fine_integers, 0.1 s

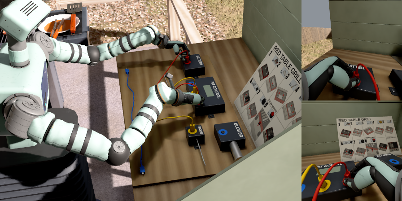R 672 -10 951, 38 65 -66, 87 -50 1, 3, tips 16 29 103, 14 50 105, 6 38 53. L 688 303 954, 38 -64 -67, -86 -51 0, 3, tips 15 -29 104, 14 -50 105, 6 -38 53. Base. Camera 392 -1287 1936, 6 80 -60, 99 -13 -8
67171,-979,95150,-21958,-12805,-10000,261,1601,2867,10322,1407,5016,10505,577,3761,5311,68756,30335,95355,22142,-12620,9928,293,1512,-2866,10352,1400,-5014,10518,566,-3823,5273,0,0,0

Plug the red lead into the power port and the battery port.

67410,-725,94081,-22017,-12791,-9817,0,1786,5962,8626,1983,1751,8582,577,3833,5235,68972,30175,94299,22118,-12693,9770,0,1681,-6092,8566,2016,-1682,8503,567,-3824,5263,0,-18,-3
